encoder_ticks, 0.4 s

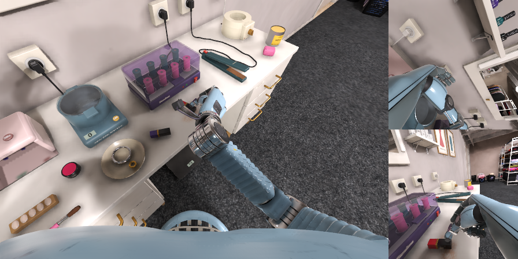R joints 21 13 -41 125 -31 -83 102, 523 -7 85, 45 58 -68, 80 -60 2, 13, tips 17 62 127, 16 115 127, 7 69 82, -9 63 72, -20 61 63. L joints -34 43 57 142 62 -40 122, 394 422 318, 76 -64 11, -63 -69 36, 108, tips 16 -23 126, 25 -155 127, 7 -155 127, -11 -156 122, -28 -156 103. Torso joints 319. Camera 139 1 501, 53 1 -85, 2 -100 0
2282,2197,1586,3469,1694,1106,3209,13,17,62,127,16,115,127,7,69,82,-9,63,72,-20,61,63,1664,2541,2695,3664,2753,1588,3434,108,16,-23,126,25,-155,127,7,-155,127,-11,-156,122,-28,-156,103,319

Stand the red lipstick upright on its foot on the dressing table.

2294,2204,1583,3466,1714,1091,3209,12,16,64,127,16,115,127,7,69,82,-9,63,72,-20,61,63,1664,2541,2695,3664,2753,1588,3433,108,16,-23,126,25,-155,127,7,-155,127,-11,-156,122,-28,-156,103,319
